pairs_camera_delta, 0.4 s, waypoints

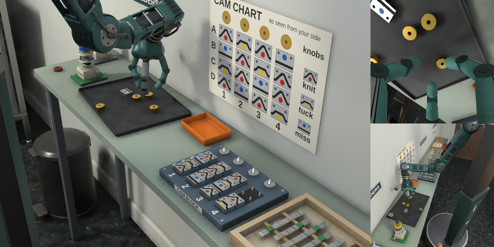R -113 -113 1494, -5 90 44, 82 29 -50, 46, tips 0 -32 153, 27 16 153, -27 16 153. Base. Camera 729, -1 -87 -50

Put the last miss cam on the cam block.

position x=-60 y=-20 z=+85 rotation rx=+10.1 ry=-6.0 rz=-17.0 grip=-1 index index_x=+0 index_y=+0 index_z=+0 middle middle_x=+0 middle_y=+0 middle_z=+0 | base forward=+0 left=+0 turn_left=+0.0
